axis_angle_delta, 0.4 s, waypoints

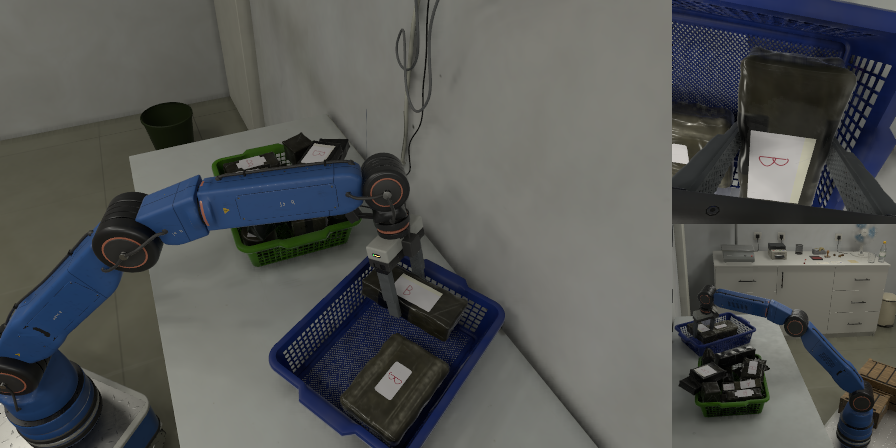R 616 -949 98, -8 -28 -96, 96 -27 -1, 90. Camera -31 -1056 886, 68 28 -67, 38 -93 -1

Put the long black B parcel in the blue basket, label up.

position: 0.0 -0.1 -5.9; rotation: -0.43 -0.08 0.90 1.0; gripper: 8.0
